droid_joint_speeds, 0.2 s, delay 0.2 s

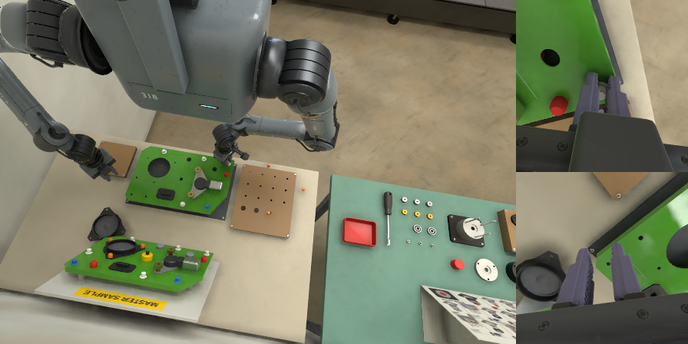R joints -34 74 -31 122 -33 -41 38, 129 -360 140, 0 0 -100, -86 50 0, 24. L joints -14 25 -95 97 45 -67 -67, -49 43 57, 0 -1 -100, -87 49 0, 12. Torso joints 728. Base. Camera 451 206 1135, -40 -2 -92, -17 98 5

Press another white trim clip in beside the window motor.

[0.00, 0.00, 0.00, 0.00, 0.00, 0.00, 0.00, 0.75, 0.01, 0.00, 0.00, 0.01, 0.00, -0.01, -0.01, 0.75, 0.001, 0.000, 0.000, 0.00]
